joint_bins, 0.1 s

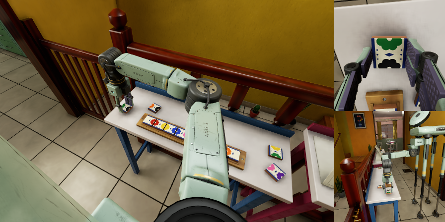R joints -15 89 -86 81 -92 94 6, 563 487 37, 0 0 -100, 100 1 0, 48. Torso joints 573. Base. Camera 223 41 576, 57 35 -74, 52 -85 0

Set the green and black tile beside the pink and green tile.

139 130 130 141 131 130 130 89 128 128 128 128
